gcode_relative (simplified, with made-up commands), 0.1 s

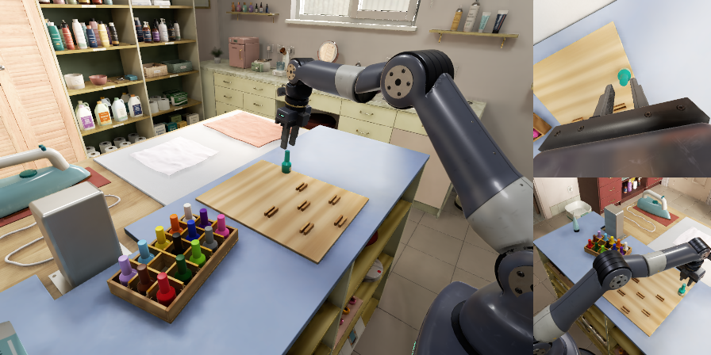R 684 -214 114, 14 1 -99, -7 -100 -2, 31. Base. Camera 205 499 492, 53 -68 -51, -78 -63 2

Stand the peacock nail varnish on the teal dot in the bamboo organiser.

G91 G1 X0.1 Y-0.4 Z-0.5
